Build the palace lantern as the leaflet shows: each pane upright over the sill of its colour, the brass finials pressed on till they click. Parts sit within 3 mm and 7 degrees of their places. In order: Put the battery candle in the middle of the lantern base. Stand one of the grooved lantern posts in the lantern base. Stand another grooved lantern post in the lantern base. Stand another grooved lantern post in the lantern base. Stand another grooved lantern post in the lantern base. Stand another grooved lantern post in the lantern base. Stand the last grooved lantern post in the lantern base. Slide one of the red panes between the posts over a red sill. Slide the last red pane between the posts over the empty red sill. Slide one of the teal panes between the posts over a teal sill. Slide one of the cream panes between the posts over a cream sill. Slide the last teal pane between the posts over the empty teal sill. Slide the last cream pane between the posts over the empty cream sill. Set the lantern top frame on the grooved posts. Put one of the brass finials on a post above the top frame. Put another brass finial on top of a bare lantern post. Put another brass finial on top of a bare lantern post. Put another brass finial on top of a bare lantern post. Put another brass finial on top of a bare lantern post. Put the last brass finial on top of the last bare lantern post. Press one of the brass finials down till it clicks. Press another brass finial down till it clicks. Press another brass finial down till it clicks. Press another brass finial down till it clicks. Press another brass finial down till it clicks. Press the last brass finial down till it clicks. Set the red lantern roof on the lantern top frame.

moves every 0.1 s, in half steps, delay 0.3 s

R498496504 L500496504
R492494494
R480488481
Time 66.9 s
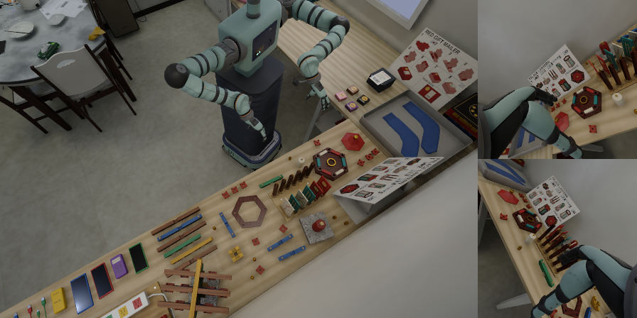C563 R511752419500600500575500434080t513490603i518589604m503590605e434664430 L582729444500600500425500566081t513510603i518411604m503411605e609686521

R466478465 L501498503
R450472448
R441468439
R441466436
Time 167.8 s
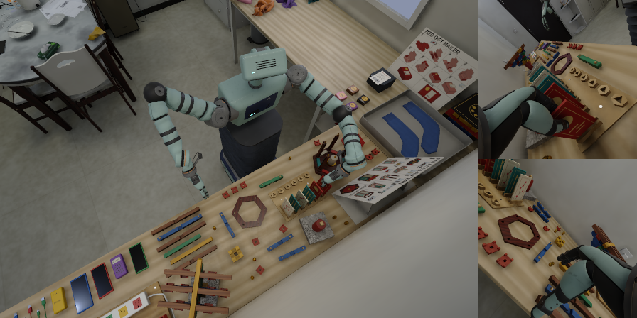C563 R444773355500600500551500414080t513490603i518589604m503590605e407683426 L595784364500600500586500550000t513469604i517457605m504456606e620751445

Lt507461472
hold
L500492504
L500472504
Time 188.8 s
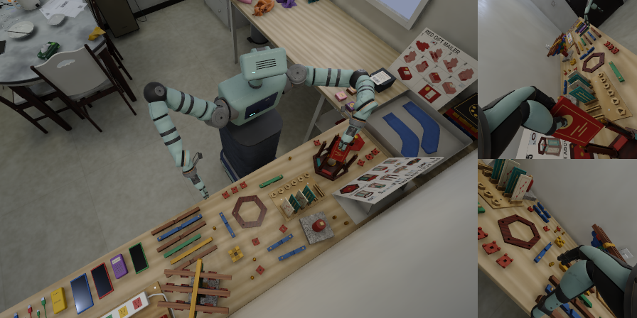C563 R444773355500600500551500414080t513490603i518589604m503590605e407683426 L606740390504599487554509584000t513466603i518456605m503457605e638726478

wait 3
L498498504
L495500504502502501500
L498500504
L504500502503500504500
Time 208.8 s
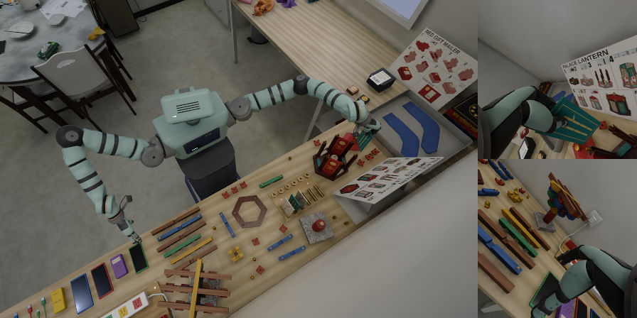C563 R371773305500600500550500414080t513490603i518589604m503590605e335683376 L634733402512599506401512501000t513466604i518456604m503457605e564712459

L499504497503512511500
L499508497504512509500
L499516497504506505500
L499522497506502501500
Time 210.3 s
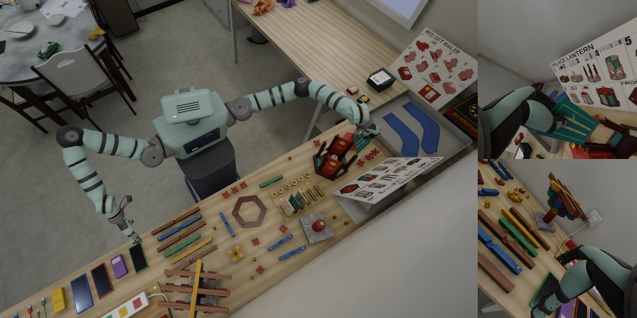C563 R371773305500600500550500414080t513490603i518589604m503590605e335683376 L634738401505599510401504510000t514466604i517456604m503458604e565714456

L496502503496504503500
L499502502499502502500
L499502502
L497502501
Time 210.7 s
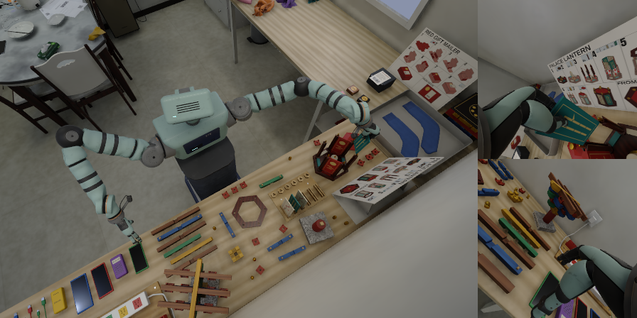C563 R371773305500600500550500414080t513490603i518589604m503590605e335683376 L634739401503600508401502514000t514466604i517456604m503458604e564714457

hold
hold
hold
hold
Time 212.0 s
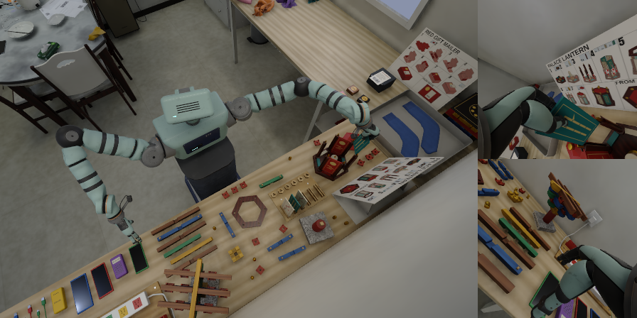C563 R371773305500600500550500414080t513490603i518589604m503590605e335683376 L634740401502600508401501514000t514466604i517456604m503458604e564714457

L497500505
hold
hold
L499494502498500499500
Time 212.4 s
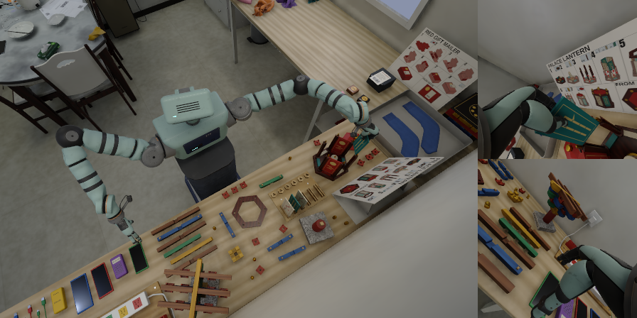C563 R371773305500600500550500414080t513490603i518589604m503590605e335683376 L634741402503600504401502514000t513466604i517456604m503458604e564714460

hold
hold
hold
L497498501
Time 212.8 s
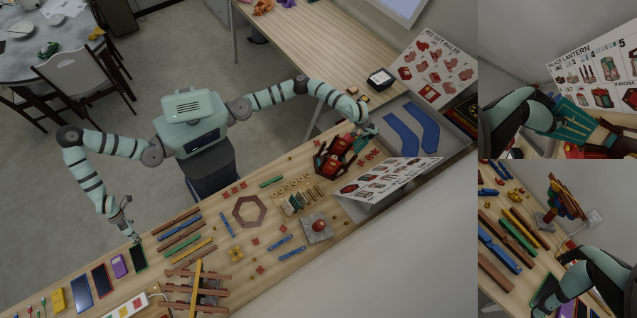C563 R371773305500600500550500414080t513490603i518589604m503590605e335683376 L634741402503600503401502514000t513466604i517456604m503458604e563713460

hold
hold
hold
L498506508495500502500
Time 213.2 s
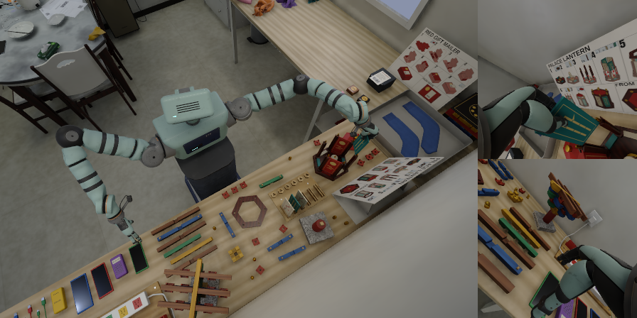C563 R371773305500600500550500414080t513490603i518589604m503590605e335683376 L634741402503600503401502514000t513466604i517456604m503458604e563713460

L497518514490498502500
L496530512491498500500
L496544507
L498554504
L499560502
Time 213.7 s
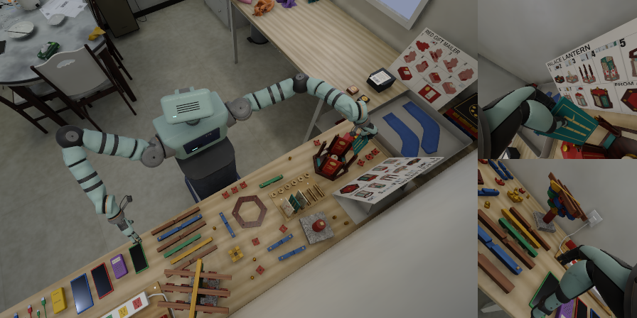C563 R371773305500600500550500414080t513490603i518589604m503590605e335683376 L634743403502600499401502514000t513466604i517456604m503458604e563713463

L497562501
L497562501
L497560501
L499558502
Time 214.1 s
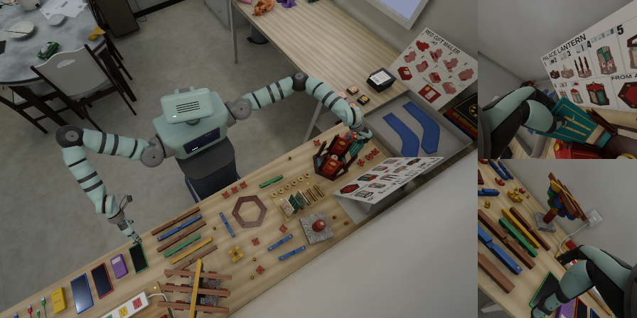C563 R371773305500600500550500414080t513490603i518589604m503590605e335683376 L634756404502600498401503513000t513466604i517456604m503458604e562714465

L499548502e504506493
L497538501
L497524501
L497514501
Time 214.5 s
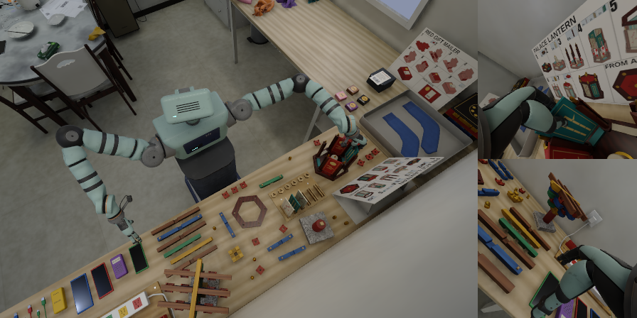C563 R371773305500600500550500414080t513490603i518589604m503590605e335683376 L634770404502600498401503513000t513466604i517456604m503458604e563717465

L497504501
hold
hold
hold
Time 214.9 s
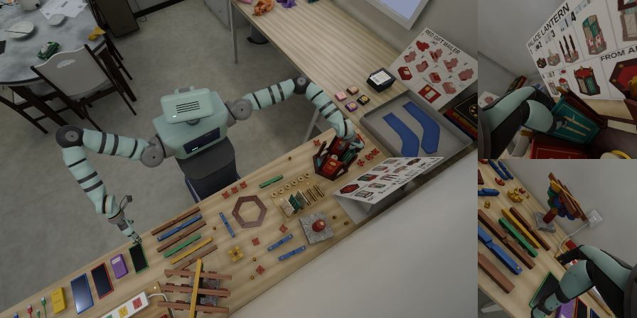C563 R371773305500600500550500414080t513490603i518589604m503590605e335683376 L634777403502600498401503513000t513466604i517456604m503458604e563718464

L499498502
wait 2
Lt501468482i498520489m501515490
Lt500488496i499507497m501506497
Lt500501500i500499500m500499500
Li500499500
Lt500501500i500498500m500498500
Lt500501500i500498500m500498500
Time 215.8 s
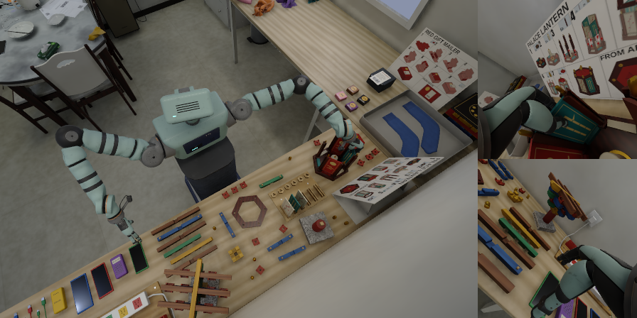C563 R371773305500600500550500414080t513490603i518589604m503590605e335683376 L634777404502600498401503513000t513467605i518456605m504457605e563718464

Lt500505500i500494500m500493500
Lt499506499i500493500m499493500
Lt499504499i500495500m500495500
Li500499501
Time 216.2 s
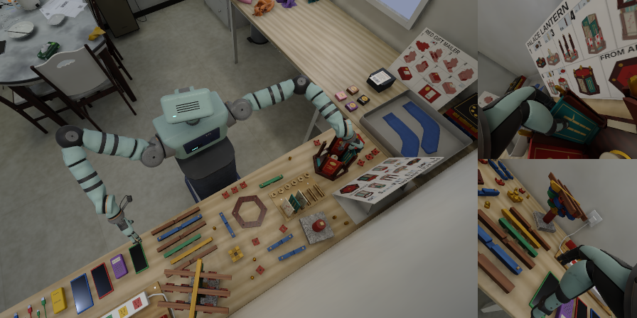C563 R371773305500600500550500414080t513490603i518589604m503590605e335683376 L634778404502600498401502513004t514470605i517453605m504454605e563718464

hold
Lt500499500i500501500
hold
hold
L497470501t500503500i500496500m500496500
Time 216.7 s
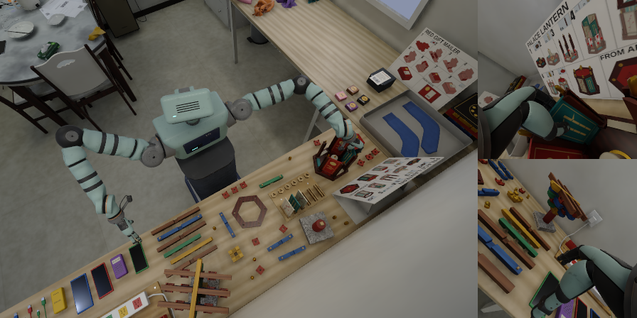C563 R371773305500600500550500414080t513490603i518589604m503590605e335683376 L634778404502600498401502513013t513474604i517448605m504448605e563718464

L497442501
L491420495
L481408488500502500500
L461424471500506500500
L440448454500510500500
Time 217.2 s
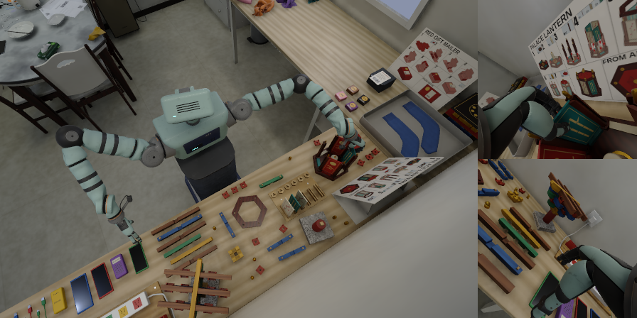C563 R371773305500600500550500414080t513490603i518589604m503590605e335683376 L634772404502600498401503513017t513475604i517445605m504446605e563716465

L429466441500516500500
L422478438500524500500
L425484439498530499500
L432490448500534500500
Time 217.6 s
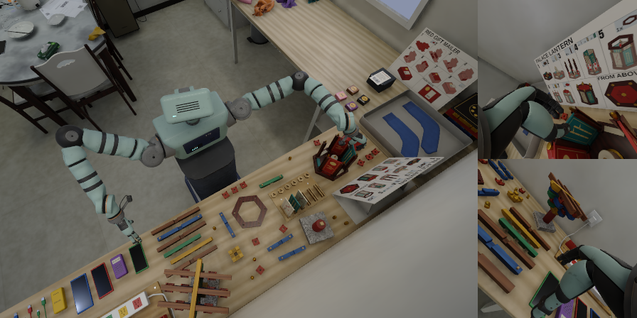C563 R371773305500600500550500414080t513490603i518589604m503590605e335683376 L626756397502600498402503518020t513476604i517444605m504444605e562713466

L440496454499536502500
L450502461499538502500
L456504467500538500500
L461506471500536500500
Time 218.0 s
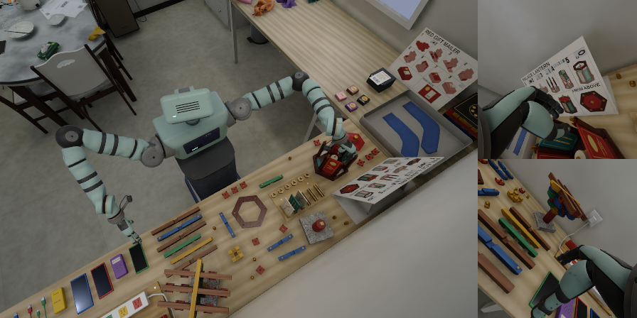C563 R371773305500600500550500414080t513490603i518589604m503590605e335683376 L610753384503600497408504538020t513476604i517444605m504444605e562713465

L464508473500536500500
L466508474500536500500
L467508476499536502500
L471508478499536502500
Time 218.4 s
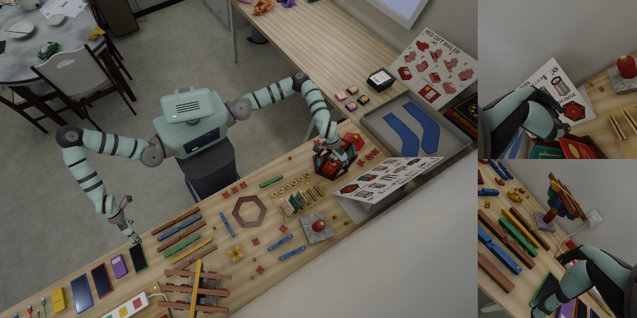C563 R371773305500600500550500414080t513490603i518589604m503590605e335683376 L600754375502600497422503563020t513476604i517444605m504444605e562713464

L472508479498536499500
L472508479498536499500
L473508482500536500500
L475508483500536500500
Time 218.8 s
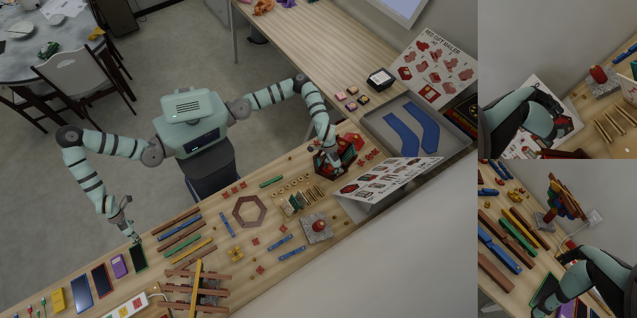C563 R371773305500600500550500414080t513490603i518589604m503590605e335683376 L593757370501600497443503582020t513476604i517444605m504444605e563714463

L475508483500536500500e505508485
L476506481500536500500e507508477
L477506484500536500500
L477508484501536498500
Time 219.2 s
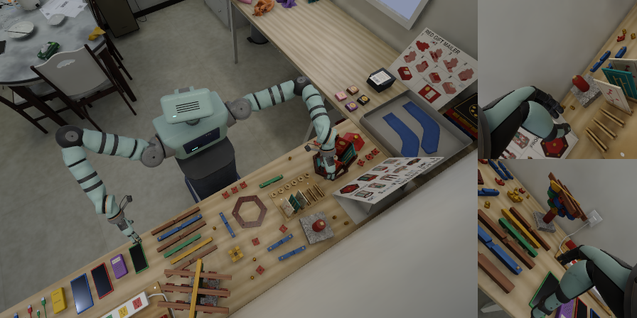C563 R371773305500600500550500414080t513490603i518589604m503590605e335683376 L587759365501600496468504595020t513476604i517444605m504444605e564717460

L479508485501536498500
L479508485500536500500
L479508485500536500500
L479508485501536498500
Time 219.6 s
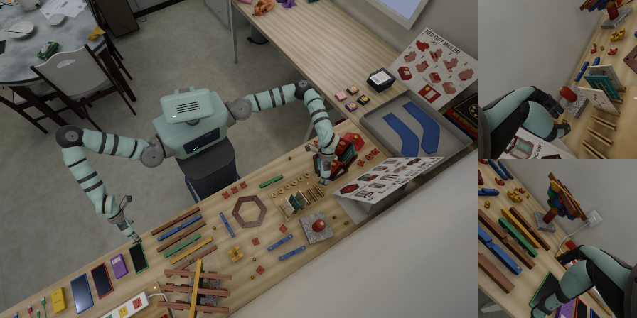C563 R371773305500600500550500414080t513490603i518589604m503590605e335683376 L582762361500600497496503600020t513476604i517444605m504444605e566719456

L478506486501536498500
L480508487502536501500
L480508486502536501500
L480506486500536500500
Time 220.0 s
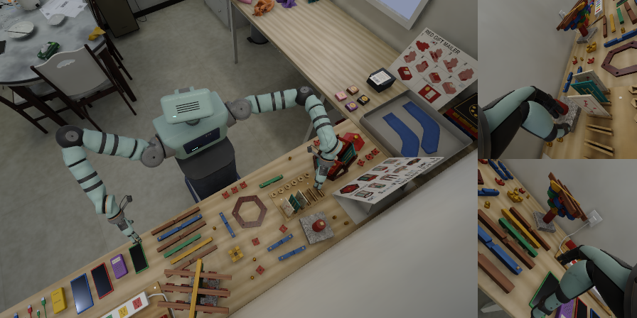C563 R371773305500600500550500414080t513490603i518589604m503590605e335683376 L578764357500600497524503597020t513476604i517444605m504444605e567723450

L480506486501536498500
L480508486501536498500
L480508487500536500500
L480508487500536500500
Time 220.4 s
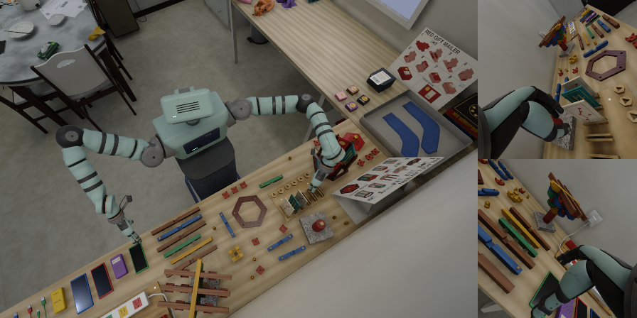C563 R371773305500600500550500414080t513490603i518589604m503590605e335683376 L573766353499600498553502585020t513476604i517444605m504444605e568729440

L480508486501536498500
L482506486501534498500e494504454
L485504490501528498500
L488502494501520498500
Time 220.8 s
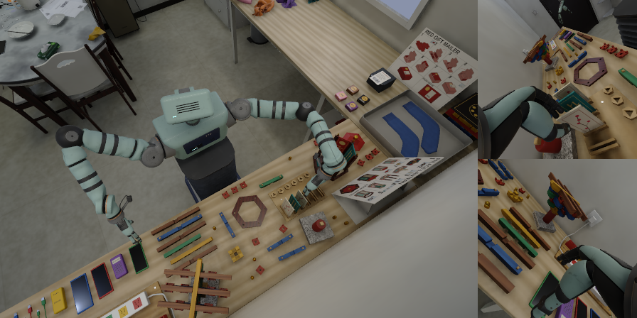C563 R371773305500600500550500414080t513490603i518589604m503590605e335683376 L569769350499600499572501569020t513476604i517444605m504444605e568732434

L494500499500510500500
hold
L499498502500500500500
hold
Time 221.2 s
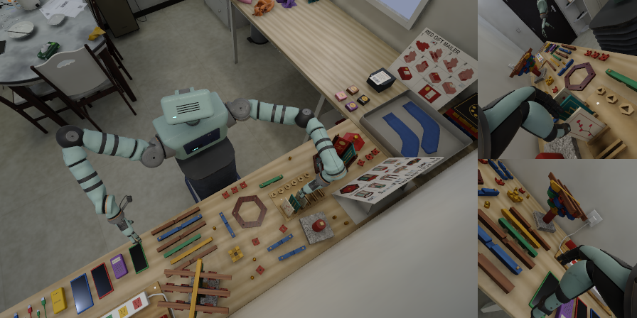C563 R371773305500600500550500414080t513490603i518589604m503590605e335683376 L566771347501600500586500552020t513476604i517444605m504444605e567733426

hold
hold
hold
hold
hold
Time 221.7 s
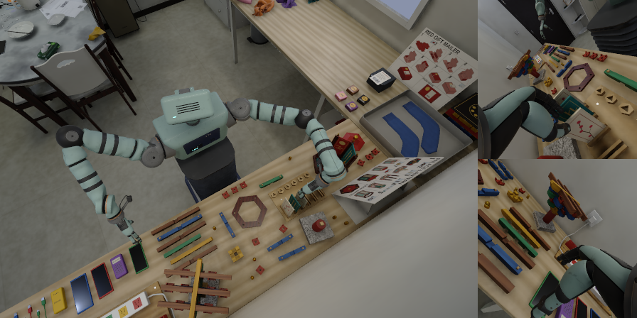C563 R371773305500600500550500414080t513490603i518589604m503590605e335683376 L566771347500600500586500551020t513476604i517444605m504444605e567733425

hold
L500496504
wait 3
L497514501
L496532503
L496544503
L499548502
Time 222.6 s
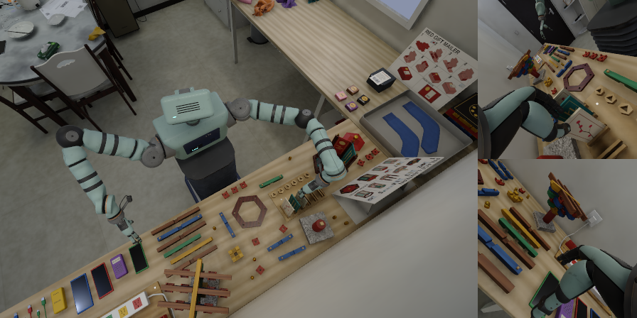C563 R371773305500600500550500414080t513490603i518589604m503590605e335683376 L566771347500600500586500551020t513476604i517444605m504444605e567733426

L499540502
L499526502
L499512502
hold
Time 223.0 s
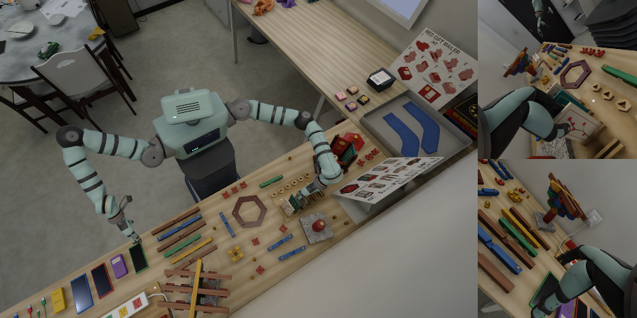C563 R371773305500600500550500414080t513490603i518589604m503590605e335683376 L566781347500600500586500551020t513476604i517444605m504444605e567739426

hold
Lt500499500i500503500m500502500
Lt500496500i500505500m500504500
Lm500504500
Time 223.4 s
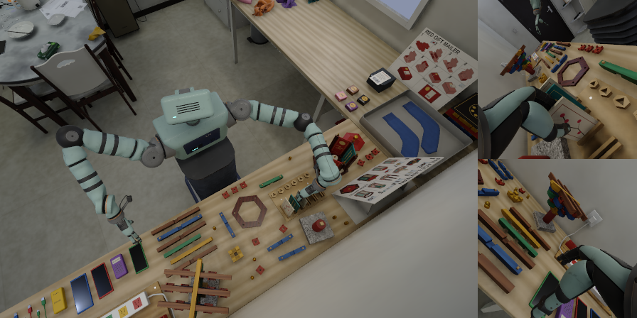C563 R371773305500600500550500414080t513490603i518589604m503590605e335683376 L566784347500600500586500551020t513476604i517444605m504444605e566740426

Li500505500m500504500
Lt500497500i500505500m500504500
Li500505500m500504500
Lt500497501i500506500m500505500
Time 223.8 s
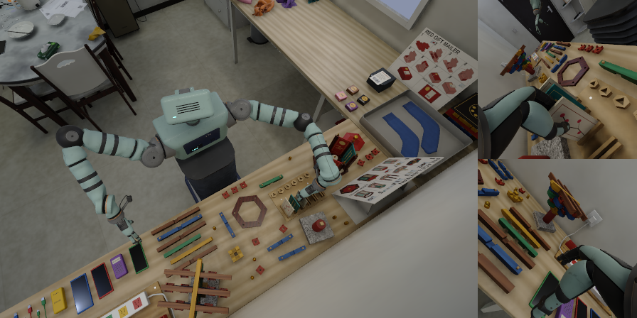C563 R371773305500600500550500414080t513490603i518589604m503590605e335683376 L566784347500600500586500551012t513473604i517449605m504448605e566740426

Lt500497501i500506500m500505500
Lt500496500m500505500
Lt500497500i500502499m500502500
Lt502482493i499512495m500504498
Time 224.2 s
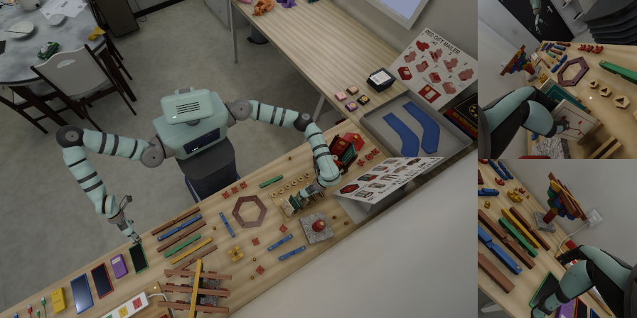C563 R371773305500600500550500414080t513490603i518589604m503590605e335683376 L566784347500600500586500551004t513471605i517455606m504453605e566740426

Lt504467482i498522488m500509494
Lt507457469i497528481m501513491
Lt507459470
Lt507458470i496530480m502514492
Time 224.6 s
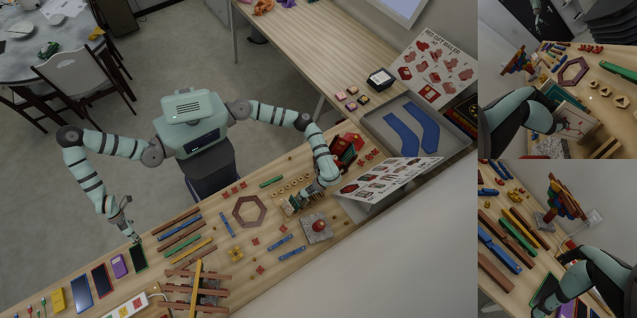C563 R371773305500600500550500414080t513490603i518589604m503590605e335683376 L566784347500600500586500551000t513469605i517458605m503457605e566740426

Lt507459471
hold
L498494504
L500474504
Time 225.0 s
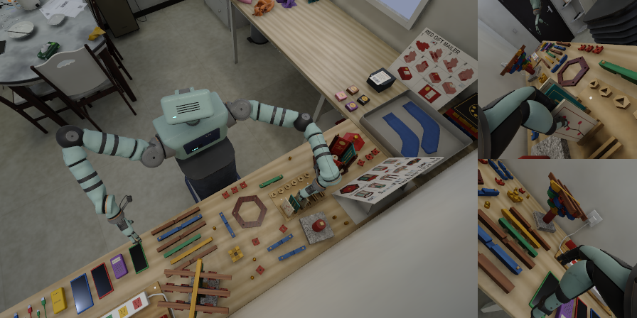C563 R371773305500600500550500414080t513490603i518589604m503590605e335683376 L566784347500600500586500551000t513467604i518457606m503456604e566740426

L503450504500498500500
L509434509500486500500
L517430515498474499500
L528432523496466498500
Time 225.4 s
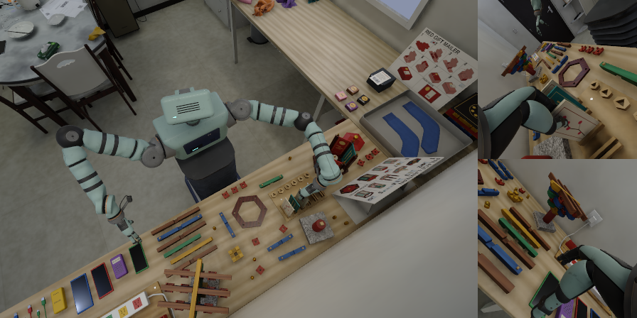C563 R371773305500600500550500414080t513490603i518589604m503590605e335683376 L566781347500600500586500551000t513467604i518458606m504457605e567739426

L536438530496464500500
L540440532497466501500
L541442530498466499500
L541442530496464498500
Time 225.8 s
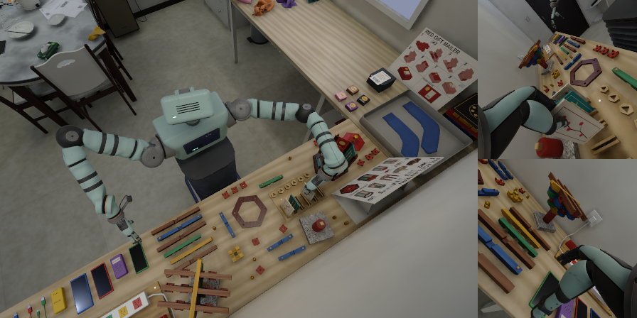C563 R371773305500600500550500414080t513490603i518589604m503590605e335683376 L571766351501600498574500568000t513467604i518458606m504456605e568731433

L540440532496466500500e495464540
L539440533496466500500
L542442533496466498500
L542444533498466499500
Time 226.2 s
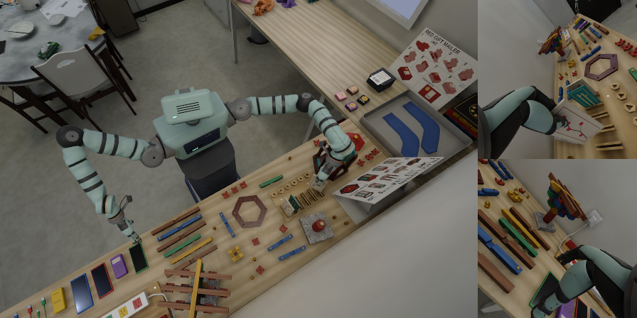C563 R371773305500600500550500414080t513490603i518589604m503590605e335683376 L580754357502600496553502585000t513467604i518458606m504456605e568724443

L542444533498464499500
L544444533496464498500
L545446534496466498500
L545448534496466498500
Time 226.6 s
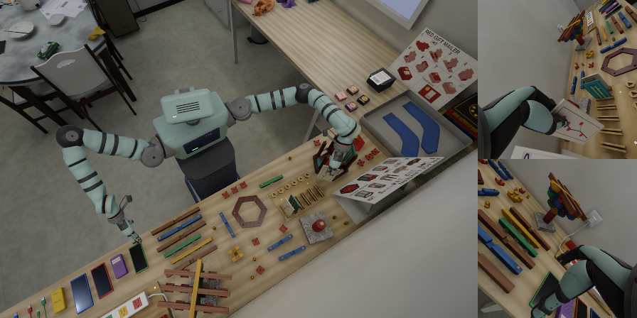C563 R371773305500600500550500414080t513490603i518589604m503590605e335683376 L590741364504600494528504596000t513467604i518458606m504456605e566718450

L547454535496464498500
L550466539496464498500
L553480541496466498500
L557492543496466498500
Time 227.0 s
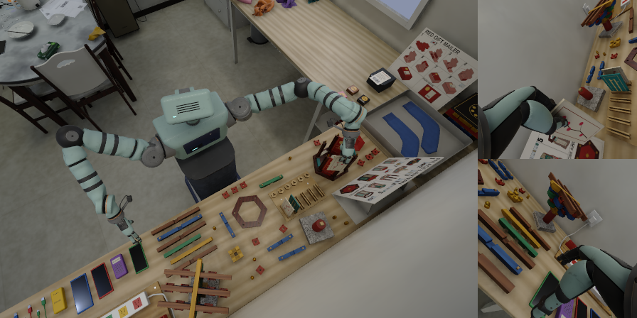C563 R371773305500600500550500414080t513490603i518589604m503590605e335683376 L601730372506600493501507600000t513467604i518458606m504456605e565713455

L558504545498466499500
L555512542498466499500
L552516540496466498500
L536518530496472498500
